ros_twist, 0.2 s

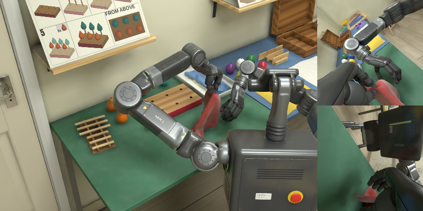R 464 100 61, -14 67 -73, -98 -21 0, 51, tips 15 14 124, 21 80 125, 4 80 125, -12 80 121, -27 82 109. L 450 168 203, 0 0 -100, -59 81 1, 0, tips 15 -40 123, 22 -53 126, 4 -51 124, -13 -47 122, -27 -49 109. Base. Camera -764 358 1083, 78 2 -62, 3 -100 0

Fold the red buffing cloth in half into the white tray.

right_twist: {linear: {x: 0.000, y: 0.000, z: 0.000}, angular: {x: 0.00, y: 0.00, z: 0.00}}
right_gripper: {position: 0.051}
right_thumb: {thumb_x: 0.000, thumb_y: 0.000, thumb_z: 0.000}
right_index: {index_x: 0.000, index_y: 0.000, index_z: 0.000}
right_middle: {middle_x: 0.000, middle_y: 0.000, middle_z: 0.000}
right_ring: {ring_x: 0.000, ring_y: 0.000, ring_z: 0.000}
right_little: {little_x: 0.000, little_y: 0.000, little_z: 0.000}
left_twist: {linear: {x: 0.000, y: 0.000, z: 0.000}, angular: {x: 0.00, y: 0.00, z: 0.00}}
left_gripper: {position: 0.000}
left_thumb: {thumb_x: 0.000, thumb_y: 0.000, thumb_z: 0.000}
left_index: {index_x: 0.000, index_y: 0.000, index_z: 0.000}
left_middle: {middle_x: 0.000, middle_y: 0.000, middle_z: 0.000}
left_ring: {ring_x: 0.000, ring_y: 0.000, ring_z: 0.000}
left_little: {little_x: 0.000, little_y: 0.000, little_z: 0.000}
cmd_vel: {linear: {x: 0.000, y: 0.000}, angular: {z: 0.00}}
